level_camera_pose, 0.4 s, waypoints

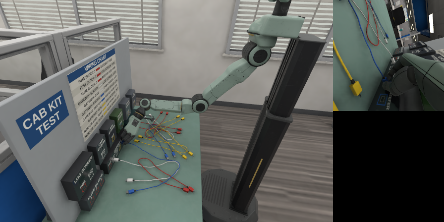R -230 763 852, -56 83 -5, -4 -8 -100, 0, tips 22 44 148, 21 72 151, 8 54 76, -14 52 67. Base. Camera 816, 2 53 85, 100 -4 0
R442691463444583495496492400000t500500500i500500500m500500500r500500500 B500500500

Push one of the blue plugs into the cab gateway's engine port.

R441691464444583497494492400000t503536483i507460480r500501500
